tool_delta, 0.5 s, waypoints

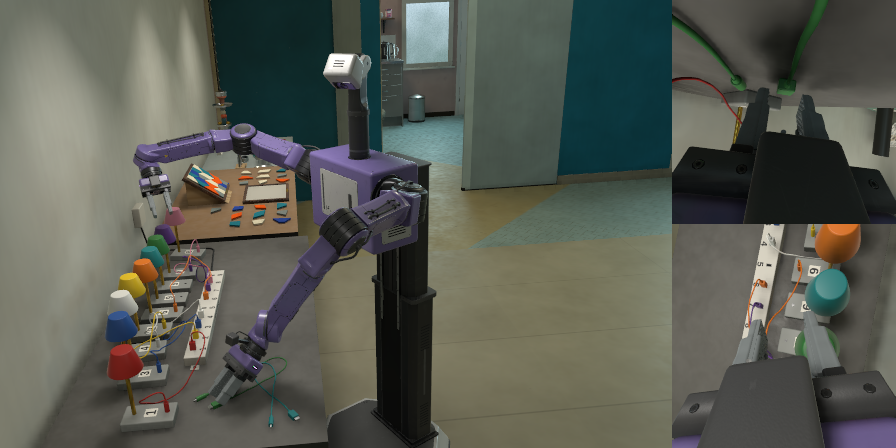R -604 640 1843, 30 77 -57, -91 5 -41, 40. L -331 907 1214, -62 64 -46, 60 0 -80, 31. Base. Camera 1757, -2 36 93, 100 4 0

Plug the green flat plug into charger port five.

R499500499500500500500 L508500507500500500500 B500500500
